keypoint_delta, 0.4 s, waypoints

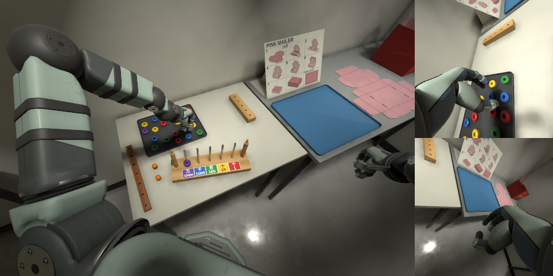R 438 456 215, 0 100 0, 48 0 88, 9, tips 15 24 91, 15 55 91, 5 37 62, -9 34 55. L -86 564 469, -1 100 0, -38 0 -93, 38, tips 12 -14 105, 20 -65 106, 5 -65 105, -8 -34 55. Base. Head 21 54. Camera 693, 0 81 58, 100 0 0

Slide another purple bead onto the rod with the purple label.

R500500500t500500500i500500500m500500499r500500500 L502546599527500499477500499t500500500i500500500m500500500r500500499 B500500500 E499500
